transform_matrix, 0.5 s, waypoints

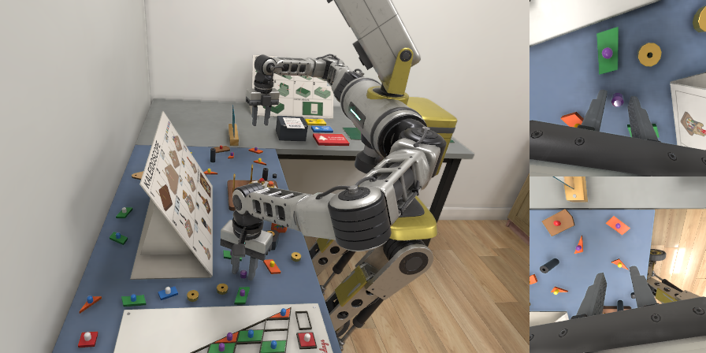R 301 -414 152, 0 0 -100, -97 -22 0, 35. L 400 217 18, 0 1 -100, 87 -50 0, 32. Base. Camera 489 899 675, -15 -86 -49, -99 12 9
right matrix: 0.225 -0.974 0.003 0.301 -0.974 -0.225 0.001 -0.414 0.000 -0.003 -1.000 0.152; gripper: 0.035
left matrix: 0.498 0.867 0.005 0.400 0.867 -0.498 0.005 0.217 0.007 0.002 -1.000 0.018; gripper: 0.032
base: 0.000 0.000 0.000

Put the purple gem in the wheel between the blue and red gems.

left matrix: 0.499 0.867 0.006 0.400 0.867 -0.499 0.005 0.217 0.007 0.002 -1.000 0.017; gripper: 0.012
